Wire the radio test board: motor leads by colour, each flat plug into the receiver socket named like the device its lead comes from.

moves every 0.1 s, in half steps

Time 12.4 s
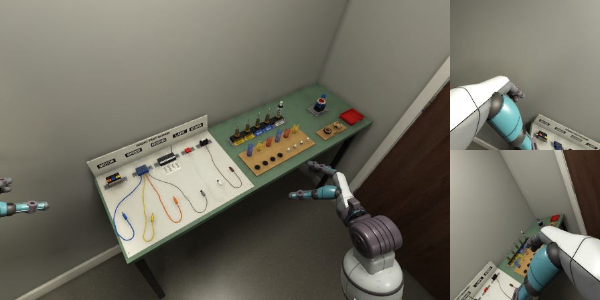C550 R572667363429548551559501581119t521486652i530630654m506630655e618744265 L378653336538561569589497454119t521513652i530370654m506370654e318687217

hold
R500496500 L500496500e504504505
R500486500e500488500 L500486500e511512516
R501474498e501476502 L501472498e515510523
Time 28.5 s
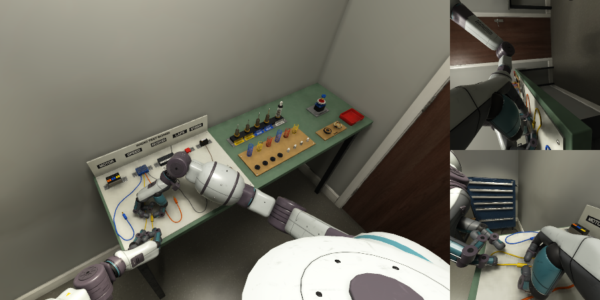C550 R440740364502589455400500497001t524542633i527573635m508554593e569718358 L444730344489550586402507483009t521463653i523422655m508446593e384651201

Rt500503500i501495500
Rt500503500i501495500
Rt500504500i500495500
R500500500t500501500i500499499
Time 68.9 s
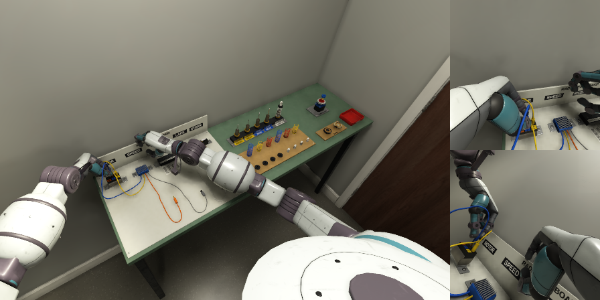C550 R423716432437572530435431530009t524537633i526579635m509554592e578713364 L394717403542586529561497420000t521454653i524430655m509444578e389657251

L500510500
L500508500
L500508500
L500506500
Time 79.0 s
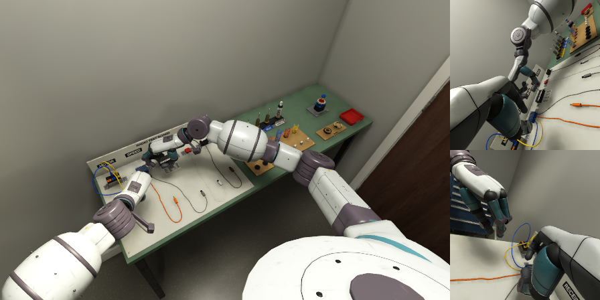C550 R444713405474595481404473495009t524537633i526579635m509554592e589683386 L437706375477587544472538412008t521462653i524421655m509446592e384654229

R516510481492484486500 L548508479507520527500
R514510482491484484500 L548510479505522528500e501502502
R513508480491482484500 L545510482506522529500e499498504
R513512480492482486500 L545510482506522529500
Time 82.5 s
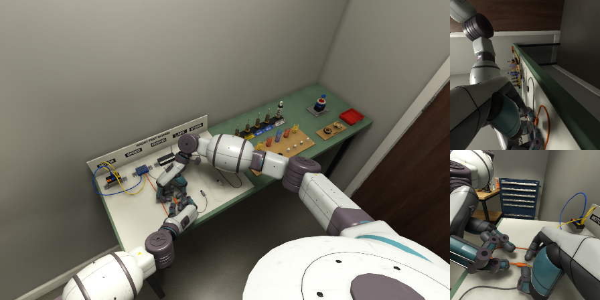C550 R460741383517589458407501464004t525540631i527575634m509554589e579688383 L468729373462550578412507452008t521462653i524421655m509446592e390669240

R499500498t500502500i500498500m500500496
Ri500498500m500500496
Rt500502500i500498500m500500496
Rt500502500i500498500m500500496
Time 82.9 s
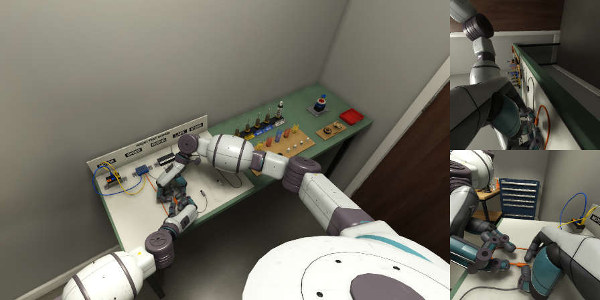C550 R459740383517589458407500464002t525542631i527573634m509554584e579688382 L468729373462550578412507452008t521462653i524421655m509446592e390669240

Rt500502500i500498500m500500496
Rt500502500i500498500m500500496
Rt500502500i500498500m500501497
Rt500502500
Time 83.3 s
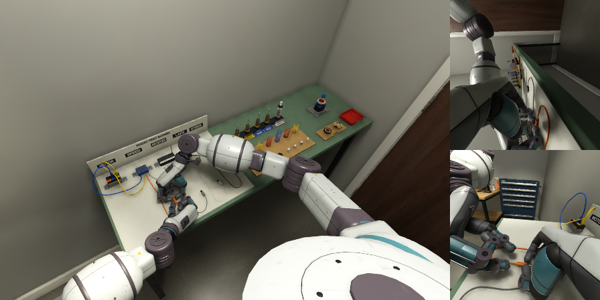C550 R459740383517589458407500464000t525544632i527571634m509554580e579688382 L468729373462550578412507452008t521462653i524421655m509446592e390669240

Rt500502500i500498500m500502499
hold
Rt500500501i500500501m500500502
R500500500m500499504
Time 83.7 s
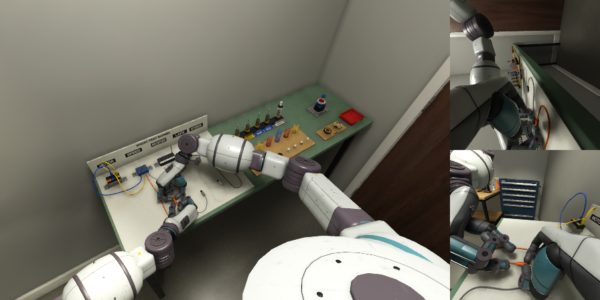C550 R459740383517589458407500464000t525544632i527570634m509555580e579688382 L468729373462550578412507452008t521462653i524421655m509446592e390669240

Rt499501500m500499504
Ri500499500m500500503
Rm500500502
Rt500501500m500500502
hold
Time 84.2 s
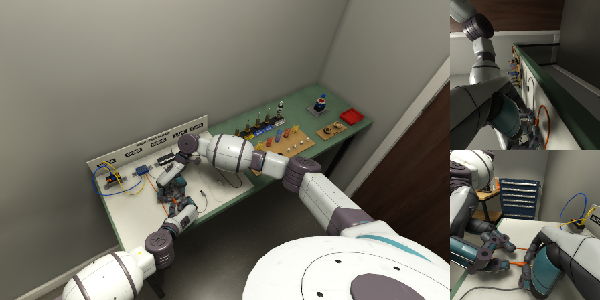C550 R459740383517589458407500464000t524545632i527570635m509555584e579688383 L468729373462550578412507452008t521462653i524421655m509446592e390669240

R500498500
R500494500
R500492500t500502500i500498500
R500492500m500500499
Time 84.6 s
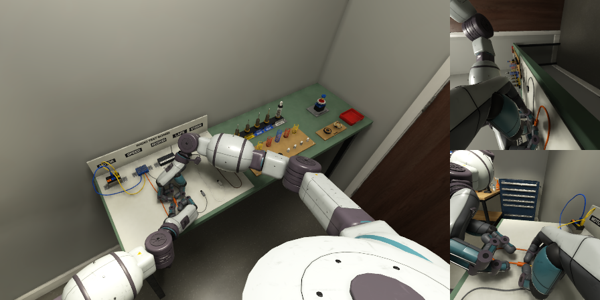C550 R460739383517589458407500464000t524545633i527570635m509555585e579687383 L468729373462550578412507452008t521462653i524421655m509446592e390669240

R500494500
R500496500
Rt500502499i500498499
hold
hold
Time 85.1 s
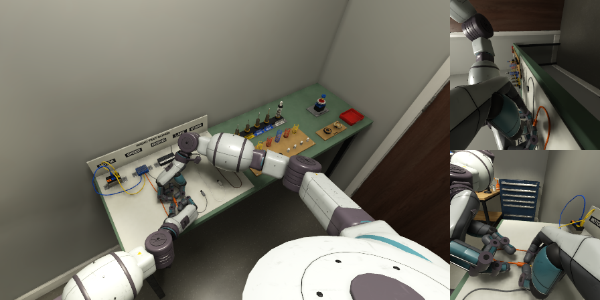C550 R460738383517589458407500464000t524545633i527570635m509555584e579687383 L468729373462550578412507452008t521462653i524421655m509446592e390669240

L493510506
R500498500 L489518511
L487522514500498500500
L489520513
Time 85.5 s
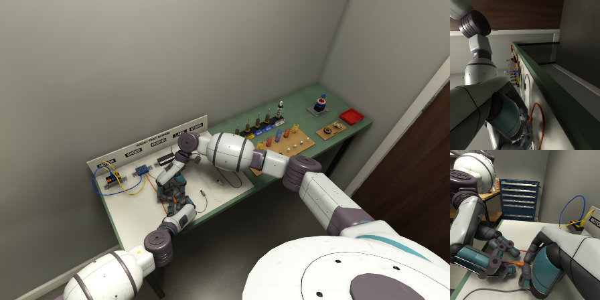C550 R459738383517589458407500464000t524546633i527570635m509555584e580687383 L465733376461550577413507452008t521462653i524421655m509446592e390670240

L491516513
L494508510
L497504505
hold
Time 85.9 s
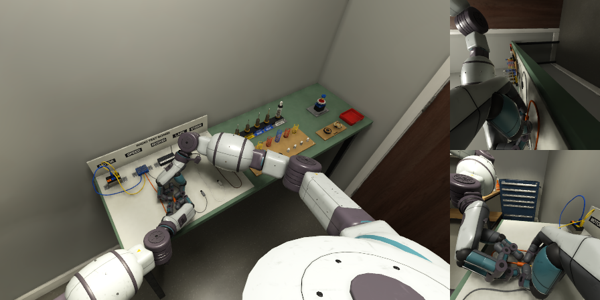C550 R460738383517589458407500464000t524546633i527570635m509555584e580687383 L464735377461550577413507452008t521462653i524421655m509446592e391672241

hold
L501500502t500499500
L499502504t500495500i500504500
L499502504
Lt500496500
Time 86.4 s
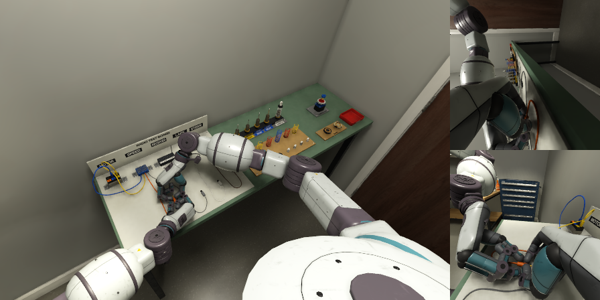C550 R460738383517589458407500464000t524546633i527570635m509555584e579687383 L464735378461550577413507452003t521458653i524424655m509446592e391672242

Lt500496500i501504500
Lt500496500i501504500
Lt500501500
Lt500501500i500504500
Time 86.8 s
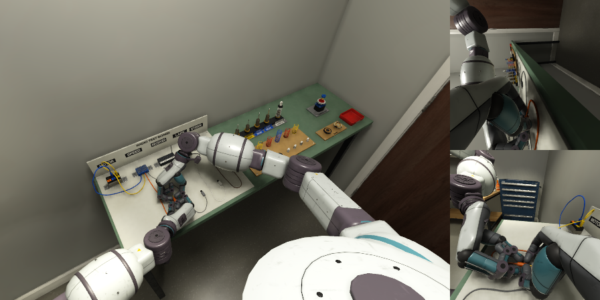C550 R460738383517589458407500464000t524545633i527570635m509555584e579687383 L464735378461550577413507452000t522457654i525428655m509446592e391672241

Lt500499499i499500500
Lt500494499i500503499m500500499
Lt500489497i501507497m500500497
R500500500 Lt501485496i502513496m500501496
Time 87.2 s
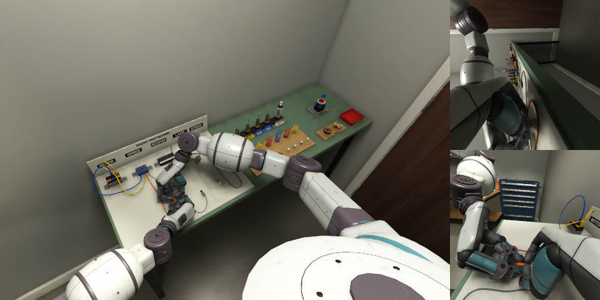C550 R460738383517589458407500464000t524545633i527570635m509555584e579687383 L464735378461550577413507452000t522455653i524429654m509446591e391672242

Lt500490497i501509497m500500496
Lt500493498i501505498m500500496
Lt500495499i501503499m500500496
Lm500500496
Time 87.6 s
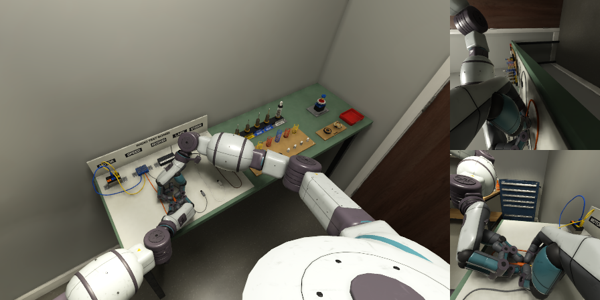C550 R460738383517589458407500464000t524545633i527570635m509555584e579687383 L464735378461550577413507451000t522455653i525429654m509446586e391672241

Lm500500496
Lm500500496
hold
Lm500499498
Rt500501500i500499500
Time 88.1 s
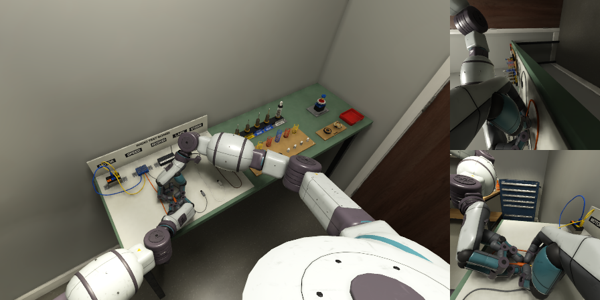C550 R460738383517589458407500464000t524545633i527570635m509555584e579687383 L464735378461550577413507452000t522455653i525429654m509446581e391672241

Rt500499500i500501500
hold
Rt500499500i500502500 Lt500494498i500505498m500499499
Rt500498500
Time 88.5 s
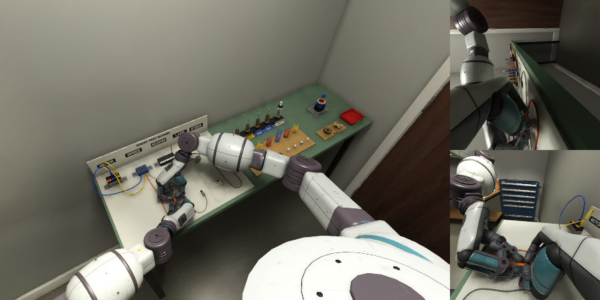C550 R460738383517589458407500464000t524544633i527570635m509555584e579687383 L464735378461550577413507452000t522455653i525429654m509445580e391672241

Rt500496500i499504500
Rt500491501i499510500m500500503
Rt500491501i498511500m500500506
Rt500492500i499507500m500500507
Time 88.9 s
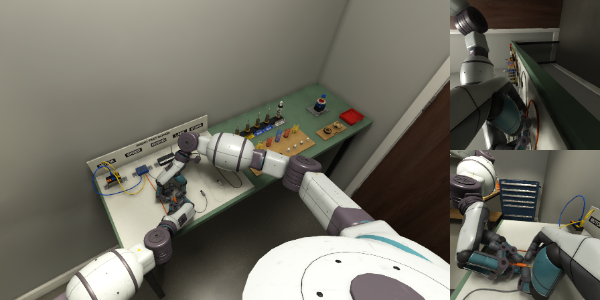C550 R459738383517589458407500464009t524538633i526579635m509555587e579687383 L464735378461550577413507452000t522454653i524429654m509444580e391672242

R500500500t500494500m500500505
R498500507i500498500m500500503
R493498512t500498500
Rt500502500m500500501
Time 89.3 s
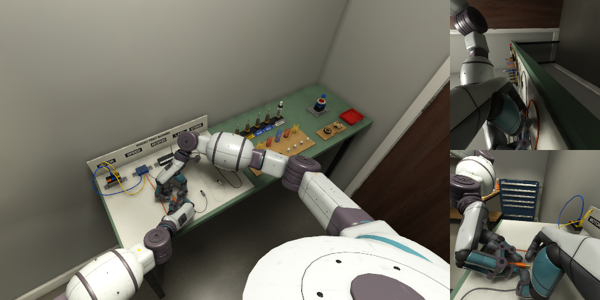C550 R459738385517589458407500464015t524532633i526580635m509554592e578687383 L464735378461550577413507452000t522454653i524429654m509444580e391672242

Rt500505500
hold
R501500502
R499498502
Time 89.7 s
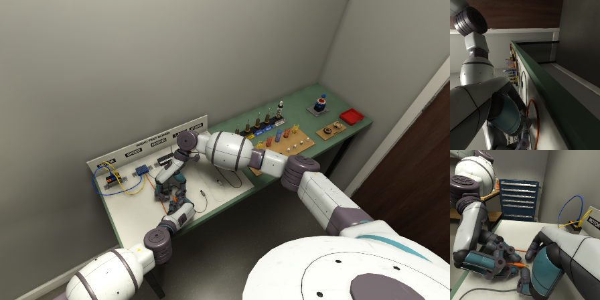C550 R459738385517589458407500464010t524537633i526579635m509554592e578687383 L464735378461550577413507452000t522454653i524429654m509444580e391672242

R495488512
R494476522
R492460531503504503500 L500494500
R491450534504508507500 L500488500
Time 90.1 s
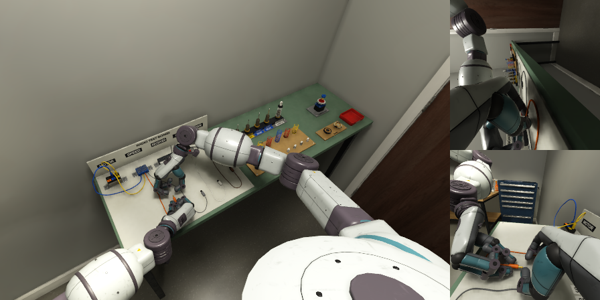C550 R457733389515590458406500465010t524537633i526579635m509554592e576684384 L464735378461550577413507452000t522454653i524429654m509444580e391672242

R491452534508514512500 L496478499
R491458529511522518500e546490508 L489470497499498498500
R489462530514526521500e556494508 L481462497497492490500
R488464530514526521500 L473458499495486481500
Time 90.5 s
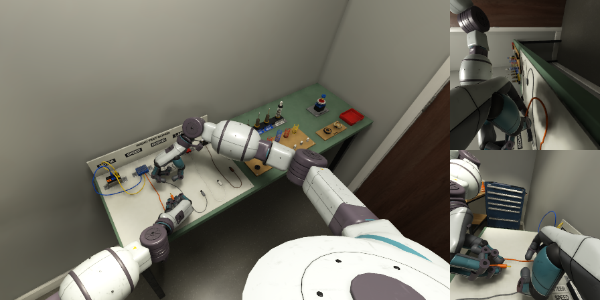C550 R454723397499593464403491479010t524537633i526579635m509554592e584681386 L462728377460552576414509449000t522454653i524429654m509444580e389668240

R483470529514526521500 L467460501495482474500
R479470531515526523500 L461464502494480471500e491478482
R477474529513526524500 L461468502494480471500
R475474532513526524500 L460468505494478471500
